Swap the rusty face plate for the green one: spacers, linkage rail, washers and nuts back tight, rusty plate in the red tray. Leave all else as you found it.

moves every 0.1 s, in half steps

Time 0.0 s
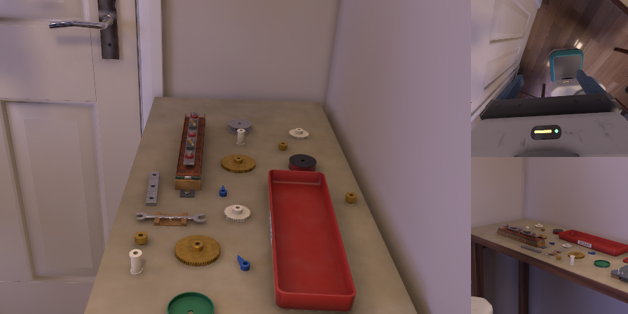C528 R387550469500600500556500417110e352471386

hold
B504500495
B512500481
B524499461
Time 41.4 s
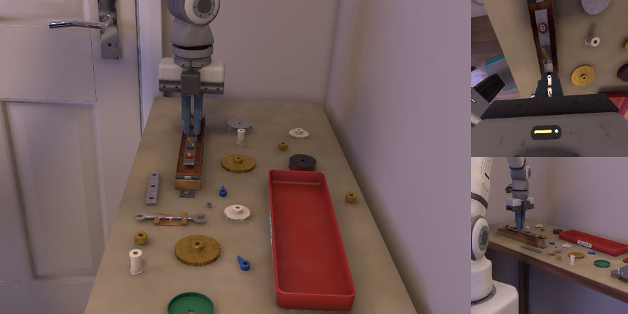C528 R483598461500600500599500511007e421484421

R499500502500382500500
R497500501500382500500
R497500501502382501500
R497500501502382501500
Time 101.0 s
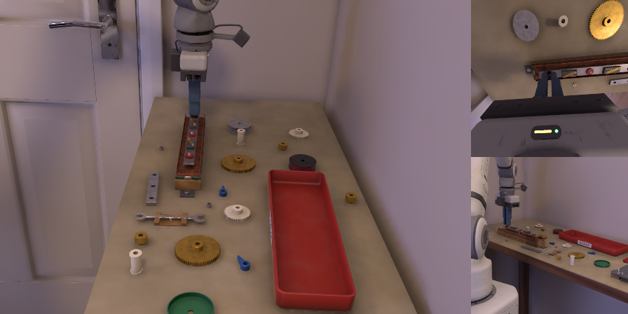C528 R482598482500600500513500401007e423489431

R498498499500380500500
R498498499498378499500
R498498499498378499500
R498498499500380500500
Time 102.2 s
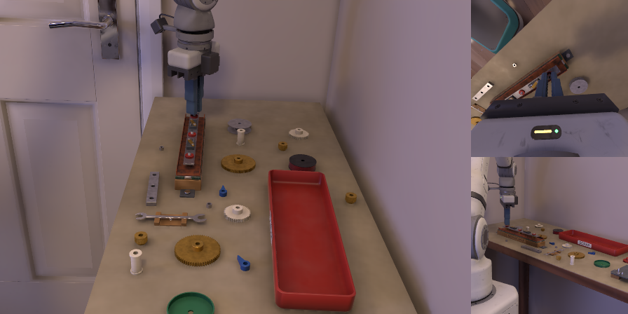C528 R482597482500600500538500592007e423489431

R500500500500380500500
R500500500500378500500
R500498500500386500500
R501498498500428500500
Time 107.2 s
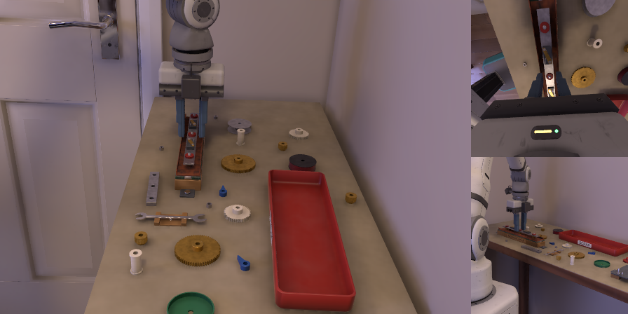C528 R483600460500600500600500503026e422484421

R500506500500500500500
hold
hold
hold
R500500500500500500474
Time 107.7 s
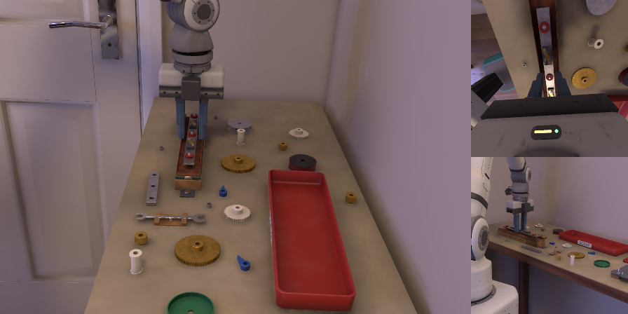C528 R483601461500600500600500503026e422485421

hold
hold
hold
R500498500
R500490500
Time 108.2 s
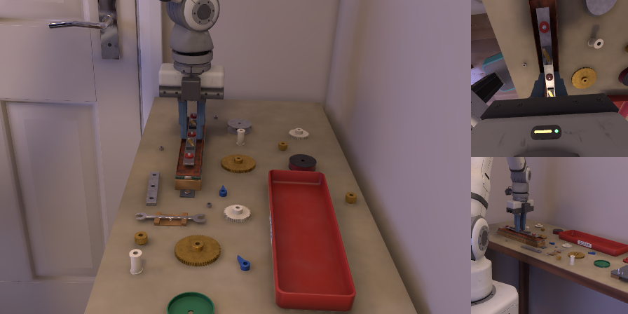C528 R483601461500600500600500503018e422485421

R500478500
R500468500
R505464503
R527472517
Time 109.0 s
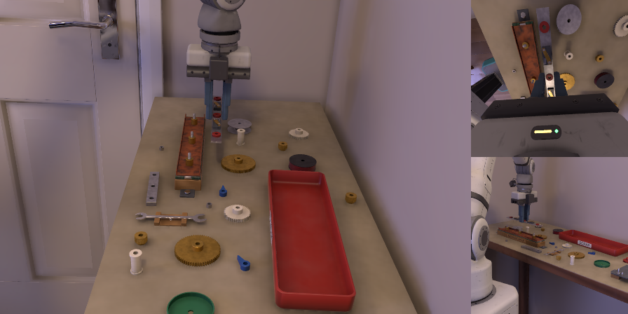C528 R496593468499600500600501503018e428489425

R575500543
R575500543
R572504543
R564522538
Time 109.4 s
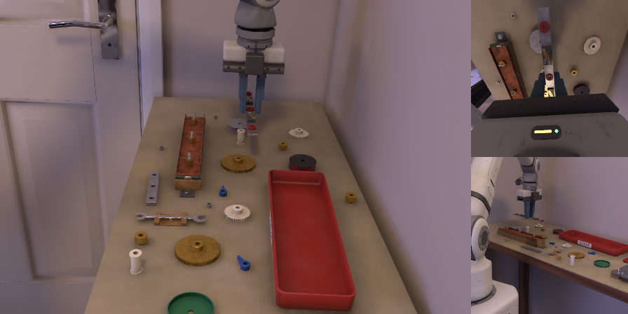C528 R511594478499600500600501503018e440500431

R550544529
R530562517
R510566506
R500554500
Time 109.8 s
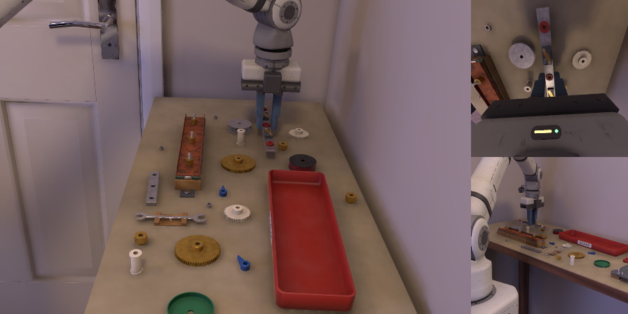C528 R519605482500600500600500503018e447510436

R498536499
R500516500
hold
hold
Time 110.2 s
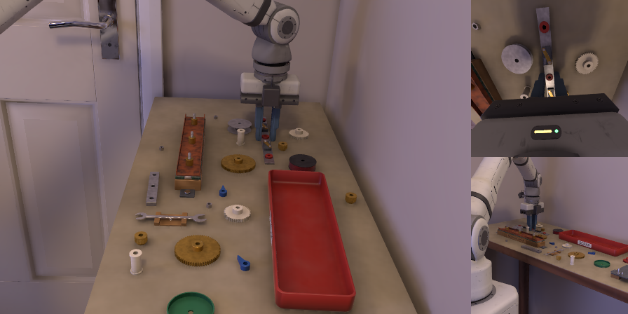C528 R519610482500600500600500503018e448512437

R498500499
hold
R498500499500500500510
R500500500500500500508
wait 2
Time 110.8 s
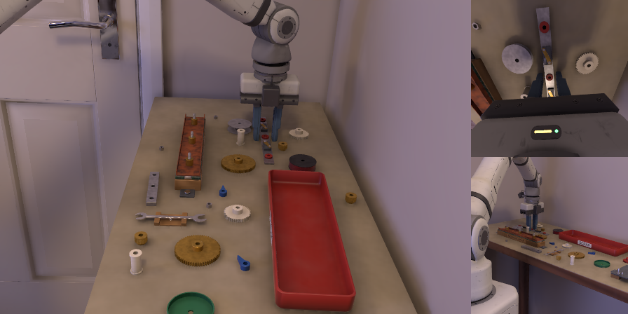C528 R518610482500600500600500503026e448512437

R500498500
R500486500500504500500
R500468500500510500500
R497440501500536500500
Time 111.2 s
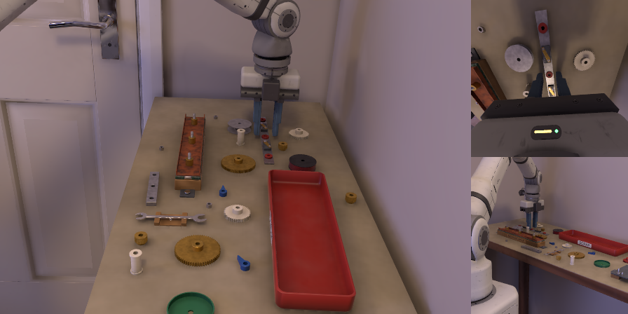C528 R519606482500600500600500497026e447511436

R490424501500564500500
R458432502500586500500
R423456501499598502500
R400478501499600502500
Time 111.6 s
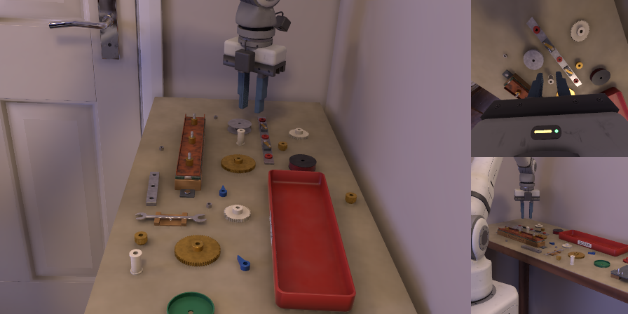C528 R510594482500600500584500446026e439501434

R393492501500596500500
R388500500500594500500
R393502501502592501500
R423522501501578503500
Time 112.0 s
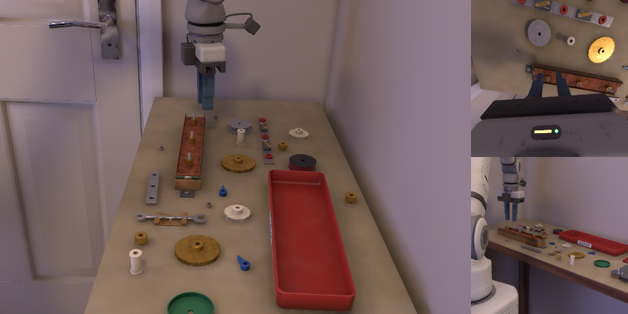C528 R485594482501600501524500403026e425490431

R460542500499560502500
R486548500499534502500
R496536500500514500500
R498518499
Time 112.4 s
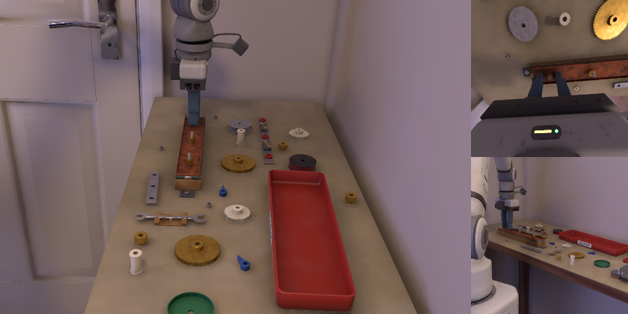C528 R482603482500600500502500400026e425491432

hold
hold
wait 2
R500500500500500500474
hold
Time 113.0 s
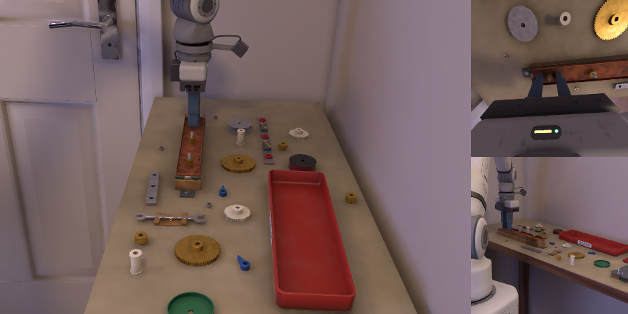C528 R482603482500600500502500400021e425491433

hold
hold
hold
hold
R500496500
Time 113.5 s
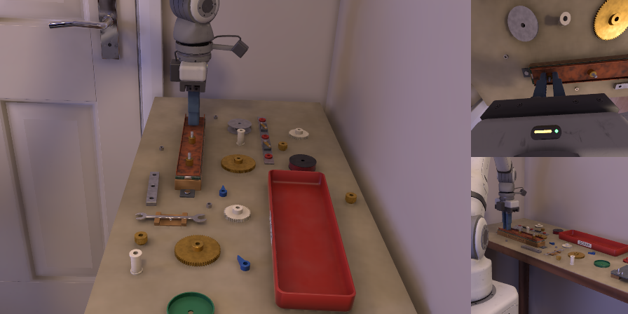C528 R482603482500600500502500400012e425491433

R500484500
R500470500
R507456500
R519454500
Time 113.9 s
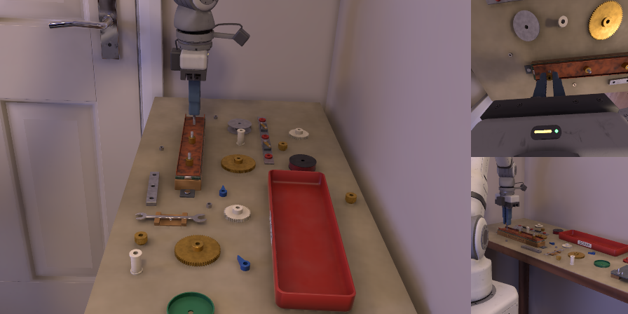C528 R483596482500600500502500400012e423489431

R550478503
R572514506
R559554504
R527574503
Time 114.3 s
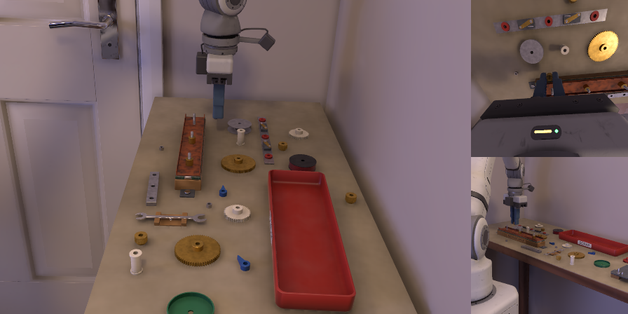C528 R495601483500600500502500400012e431495433

R504564500
R500544500
R500522500
hold
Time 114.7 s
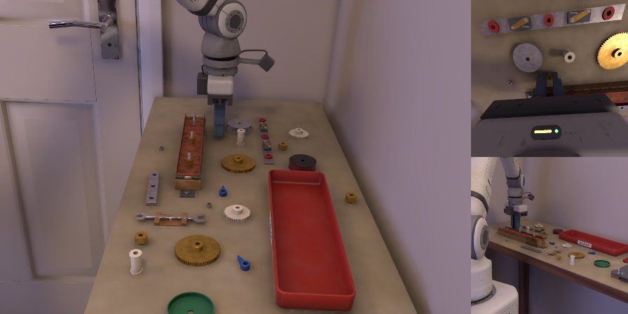C528 R495609483500600500502500400012e434499436

hold
R498500499502500501510
hold
hold
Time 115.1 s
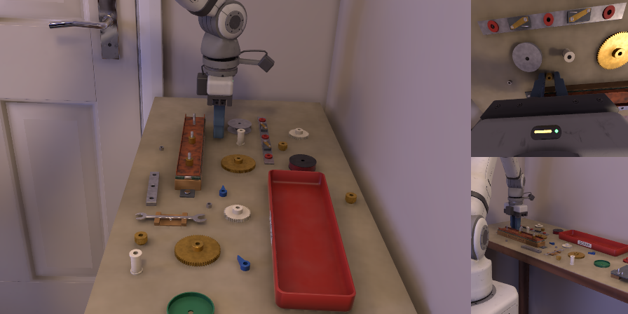C528 R495609483500600501502501400019e435499436

hold
R500496500
R500484500
R500468500
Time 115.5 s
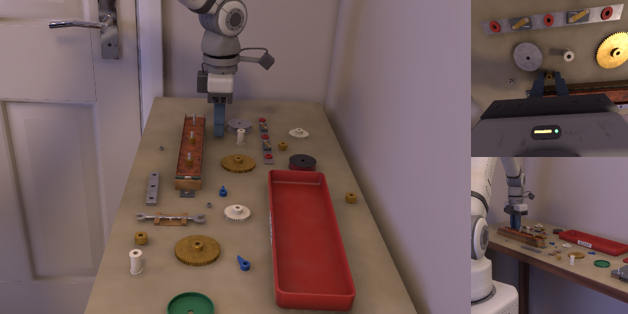C528 R495607483500600501502501400022e434498435

R498442499
R495428490
R478436460
R462460429
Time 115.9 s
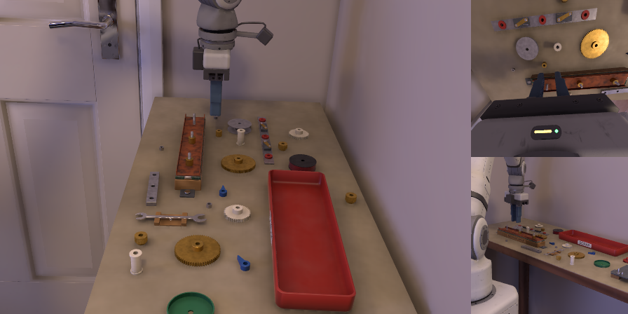C528 R492595478500600501502501400022e429492430

R453482411
R453498411
R464522434
R481542462497498501500
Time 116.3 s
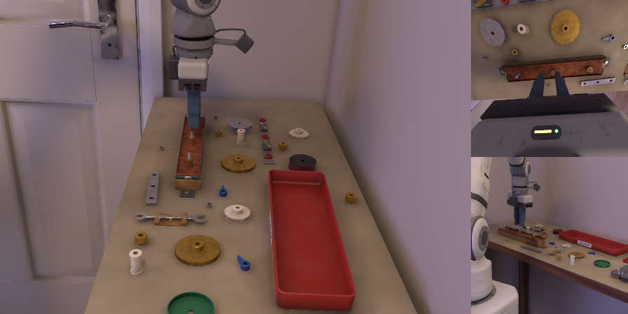C528 R483596462500600501502501400022e421484420

R492546486
R498536496
R498518499
hold
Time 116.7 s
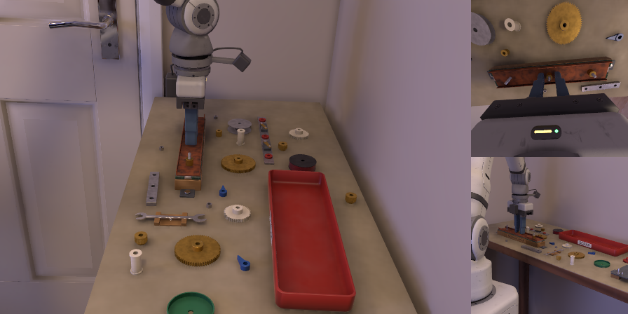C528 R483603461500600500503500400022e423485422

R502500501
R500500500
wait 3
R500500500500500500478
hold
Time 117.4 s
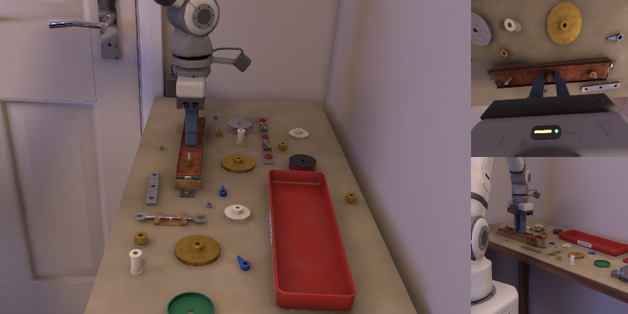C528 R483603461500600500503500400019e423485422

hold
hold
hold
hold
R500492500
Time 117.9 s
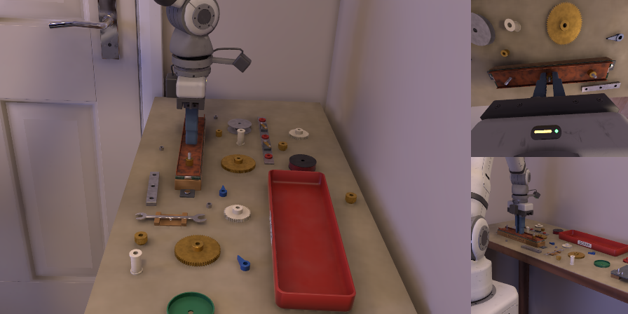C528 R483603461500600500503500400012e423485422

R500480500
R500466500
R500454500
R517458511
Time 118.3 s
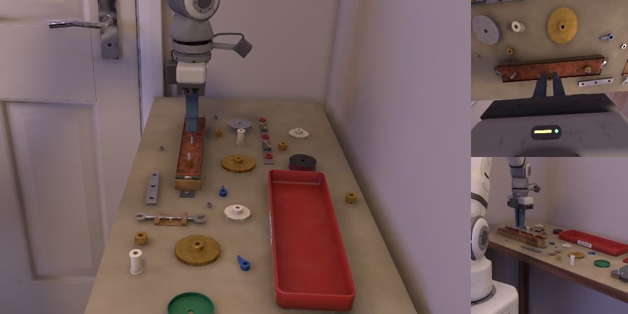C528 R483595461500600500503500400012e420484420

R544474528
R564504541
R566532542
R549550531
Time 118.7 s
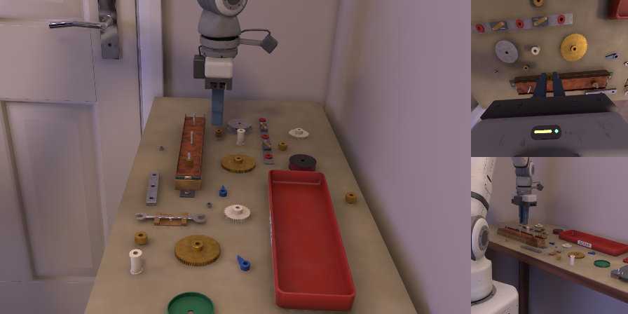C528 R495597469499600499503499400012e428489425

R523562517
R504560505
R498546499
R498528499
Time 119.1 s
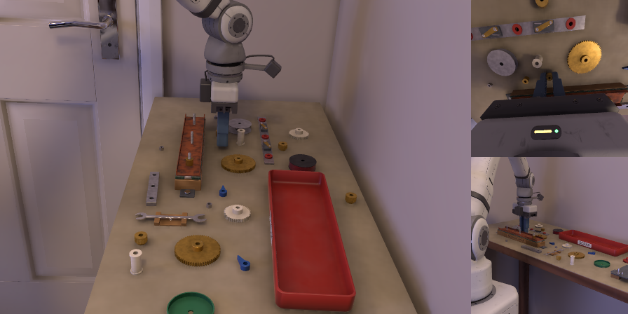C528 R497608470500600500503500400012e434495429

hold
R500502500
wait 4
R500502500
hold
hold
R500502500500500500510
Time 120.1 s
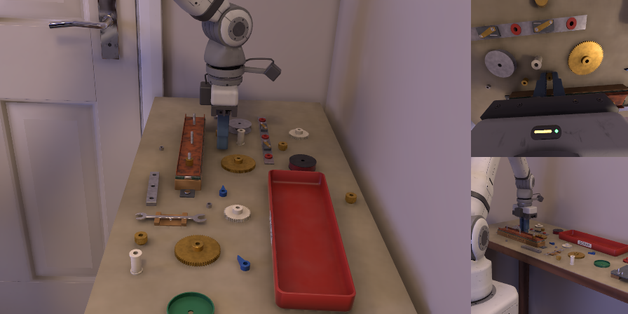C528 R497609470500600500503500400012e435496429

hold
hold
hold
R500492500
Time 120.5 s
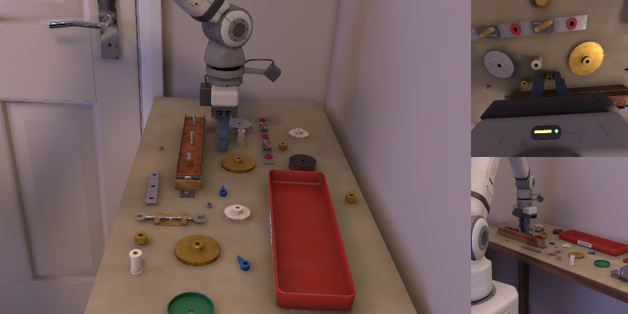C528 R497609470500600500503500400022e435496429

R500478500
R500458500
R499436497
R491432480
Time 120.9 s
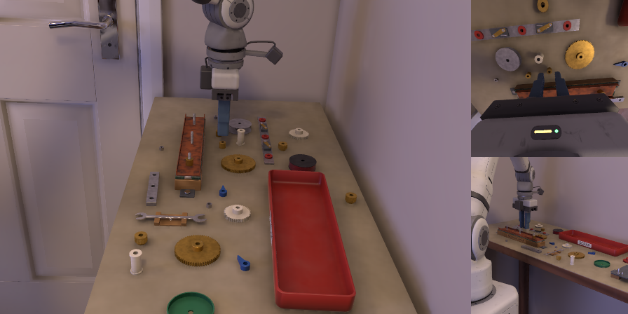C528 R497599470500600500503500400022e432493428

R477446447
R465468421
R461484409
R458496405
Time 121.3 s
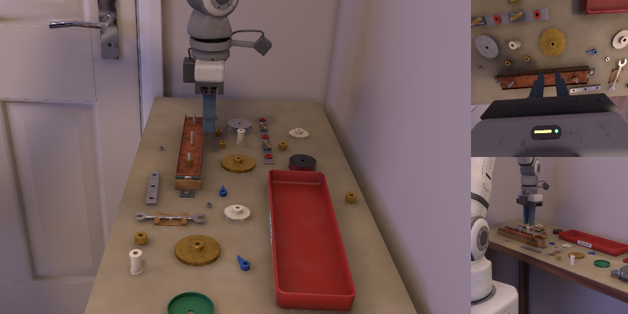C528 R490594453500600500503500400022e423484418

R458500405
R466512424
R478536456
R492548483
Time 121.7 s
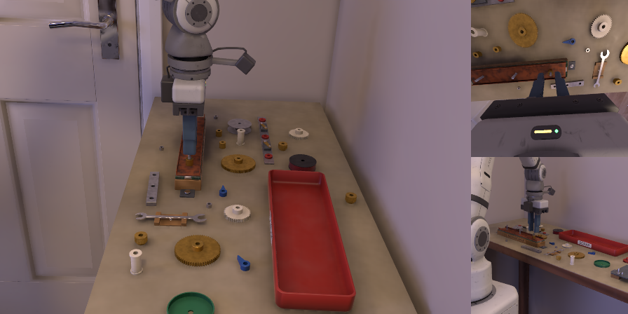C528 R484598440500600500503500400022e418480411

R499542494
R499524497
R500510500
hold
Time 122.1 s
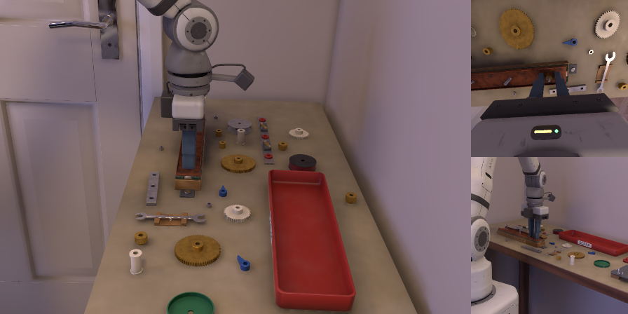C528 R484603440500600500503500400022e421482412

hold
hold
R500500500
hold
hold
R500500500500500500478
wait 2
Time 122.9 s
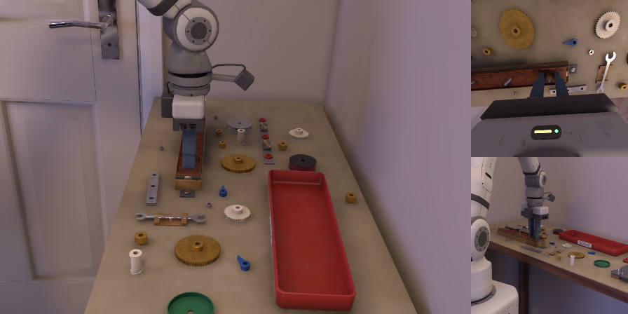C528 R484603440500600500503500400016e421482412

hold
hold
hold
R500492500
R500482500
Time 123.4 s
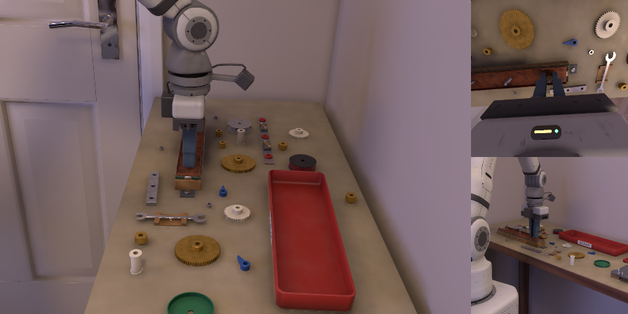C528 R484603440500600500503500400012e421482412

R500466500
R498454499
R516458494
R548474483
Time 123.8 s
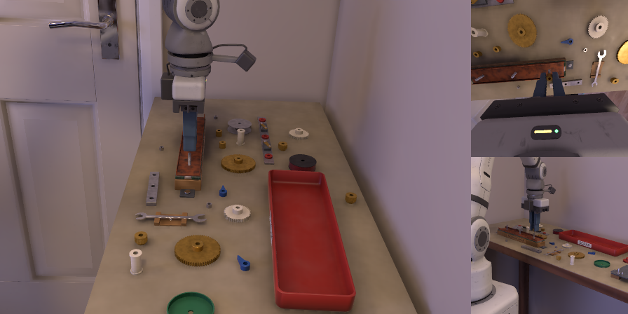C528 R485595439500600500503500400012e417480410

R577492473
R590500467
R586512469
R577532473
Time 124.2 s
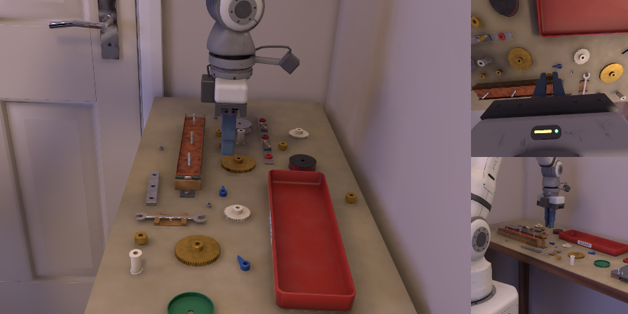C528 R502594433499600500503500400012e429485409

R552552481
R525564490
R506558499
R499544502
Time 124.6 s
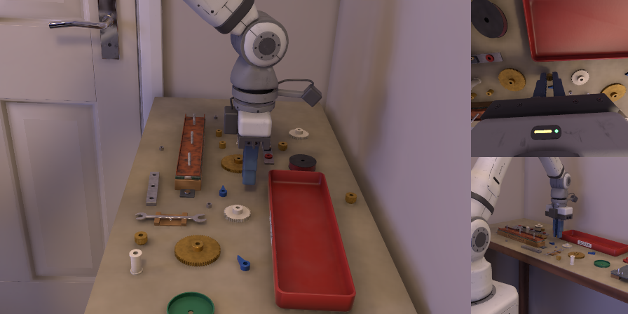C528 R509606431500600500503500400012e438492410

R499526502
hold
R498502499
hold
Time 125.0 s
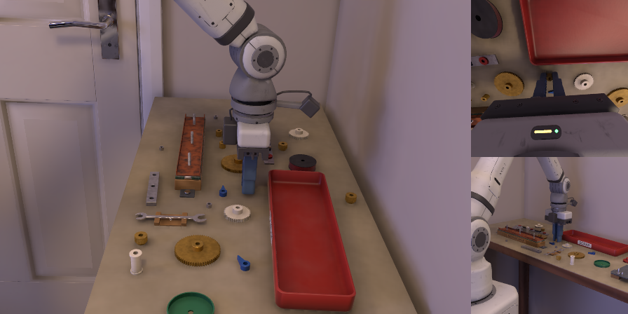C528 R509609431500600500503500400012e440493411

hold
R500500500500500500538
hold
hold
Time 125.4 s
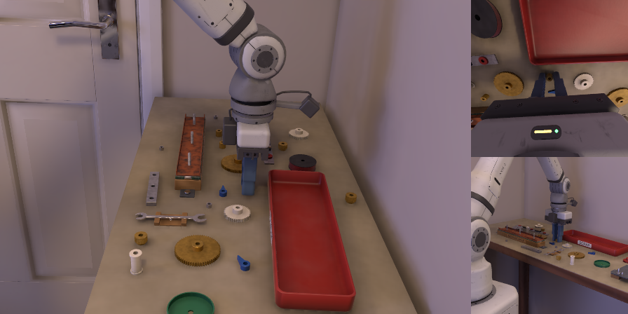C528 R509609431500600500503500400021e440493411

hold
hold
hold
hold
